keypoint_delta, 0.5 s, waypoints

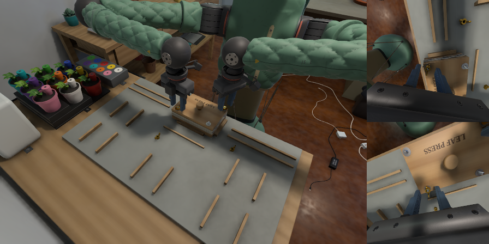R -22 507 530, 0 100 0, 76 0 -65, 36. L 154 507 530, 0 100 0, -84 0 -55, 36. Camera 598, 0 75 66, 100 0 0

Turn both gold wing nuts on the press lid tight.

R500500501490499445511499553 L499500500550500472453500531
